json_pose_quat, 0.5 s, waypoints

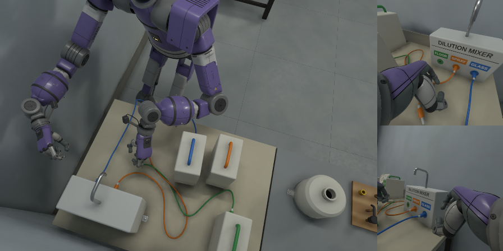R 642 -15 900, 4 72 -69, 68 49 55, 12, tips 18 28 106, 18 66 107, 7 43 74, -10 40 66. L 513 191 874, 35 -44 -82, -59 -79 17, 12, tips 18 -28 106, 17 -66 108, 7 -43 74, -10 -40 66. Base. Camera 669 494 1840, -38 -17 -91, -51 86 5
{"right": {"position": [0.642, -0.015, 0.900], "rotation": [0.125, -0.341, -0.855, -0.371], "gripper": 0.012, "thumb": [0.018, 0.028, 0.106], "index": [0.018, 0.066, 0.107], "middle": [0.007, 0.043, 0.074], "ring": [-0.010, 0.040, 0.066]}, "left": {"position": [0.513, 0.191, 0.874], "rotation": [0.166, 0.914, -0.279, 0.245], "gripper": 0.012, "thumb": [0.018, -0.028, 0.106], "index": [0.017, -0.066, 0.108], "middle": [0.007, -0.043, 0.074], "ring": [-0.010, -0.040, 0.066]}, "base": [0.000, 0.000, 0.000]}

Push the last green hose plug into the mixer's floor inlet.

{"right": {"thumb": [0.018, 0.027, 0.106], "index": [0.018, 0.066, 0.108]}, "left": {"position": [0.489, 0.223, 0.856], "rotation": [0.067, 0.856, -0.462, 0.222], "thumb": [0.017, -0.028, 0.106], "middle": [0.006, -0.043, 0.075], "ring": [-0.010, -0.040, 0.065]}}
